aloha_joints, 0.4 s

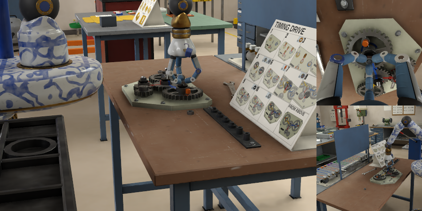R joints -16 39 -11 111 13 30 -152, 491 54 65, 1 -1 -100, -85 52 -1, 16, tips 0 -15 133, 14 8 133, -14 8 133. Torso joints 579. Base. Camera 71 -1472 452, 21 94 -28, 97 -22 -3
[-0.277, 0.687, -0.184, 1.939, 0.220, 0.530, -2.647, 0.11, 0.000, -0.015, 0.133, 0.014, 0.008, 0.133, -0.014, 0.008, 0.133, 0.579, 0.000, 0.000, 0.000]

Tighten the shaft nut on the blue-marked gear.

[-0.305, 0.691, -0.221, 1.929, 0.269, 0.552, -2.610, 0.00, 0.000, -0.012, 0.129, 0.007, 0.004, 0.128, -0.007, 0.005, 0.128, 0.577, 0.000, 0.000, 0.000]
